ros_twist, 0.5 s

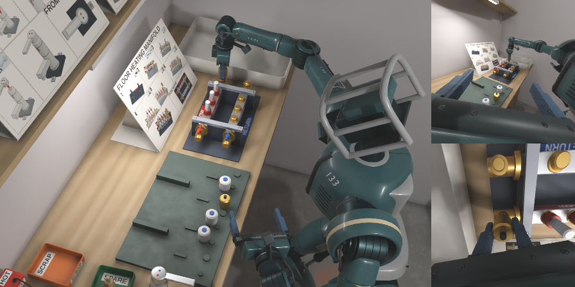R 424 -636 914, 0 0 -100, 5 100 0, 35. L 321 160 1113, 23 -97 -7, -97 -22 -12, 110. Base. Camera 431 953 2241, 0 -68 -74, -100 -5 4

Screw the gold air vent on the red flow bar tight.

right_twist: {linear: {x: 0.000, y: 0.000, z: 0.000}, angular: {x: 0.00, y: 0.00, z: 1.00}}
right_gripper: {position: 0.050}
left_twist: {linear: {x: 0.000, y: 0.000, z: 0.000}, angular: {x: 0.00, y: 0.00, z: 0.00}}
left_gripper: {position: 0.110}
cmd_vel: {linear: {x: 0.000, y: 0.000}, angular: {z: 0.000}}
